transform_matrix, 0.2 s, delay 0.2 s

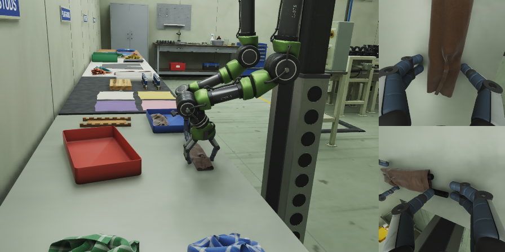R 313 -99 848, 0 50 -87, -1 -87 -50, 30, tips 0 -24 145, 12 23 147, -12 23 147. L 326 123 841, 0 -18 -98, -100 0 0, 72, tips 0 45 145, 12 -44 146, -12 -44 147. Base. Camera 637 1257 1316, -22 -93 -29, -98 21 4
right matrix: 1.000 -0.006 0.002 0.313 -0.006 -0.865 0.501 -0.099 -0.001 -0.501 -0.865 0.848; gripper: 0.030; thumb: 0.000 -0.024 0.145; index: 0.012 0.023 0.147; middle: -0.012 0.023 0.147
left matrix: -0.003 -1.000 0.003 0.326 -0.984 0.003 -0.177 0.123 0.177 -0.004 -0.984 0.841; gripper: 0.072; thumb: 0.000 0.045 0.145; index: 0.012 -0.044 0.146; middle: -0.012 -0.044 0.147
base: 0.000 0.000 0.000

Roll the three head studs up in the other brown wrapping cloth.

right matrix: 1.000 -0.006 0.002 0.315 -0.006 -0.865 0.501 -0.085 -0.001 -0.501 -0.865 0.849
left matrix: -0.003 -1.000 0.003 0.327 -0.984 0.003 -0.177 0.123 0.177 -0.004 -0.984 0.841; middle: -0.012 -0.044 0.146
